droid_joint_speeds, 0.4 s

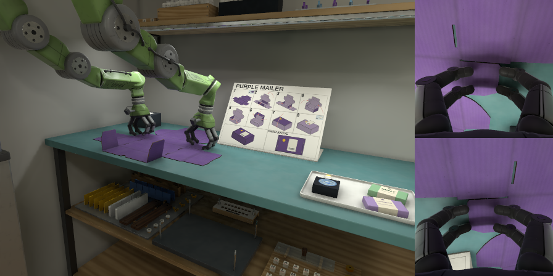R joints 2 26 29 25 38 -97 -64, 611 -181 5, 0 14 -99, 0 99 14, 39, tips 18 -31 133, 18 24 130, -18 24 130, -18 -31 133. L joints -3 30 15 40 40 -102 -57, 612 139 5, -1 -14 -99, 0 99 -14, 40, tips 18 32 133, 18 -24 131, -18 -24 131, -18 31 132. Torso joints 831. Base. Camera -308 -733 320, 84 47 -25, 50 -87 3

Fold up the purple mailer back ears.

[-0.03, -0.15, 0.23, 0.07, 0.08, -0.17, 0.13, 0.81, 0.000, 0.015, -0.007, 0.000, 0.000, 0.000, 0.000, 0.000, 0.000, 0.000, 0.013, -0.004, -0.03, -0.10, 0.16, 0.09, 0.09, -0.20, 0.15, 0.81, 0.000, -0.017, -0.009, 0.000, 0.000, 0.000, 0.000, 0.000, 0.000, 0.000, -0.011, -0.004, 0.001, 0.000, 0.000, 0.000]
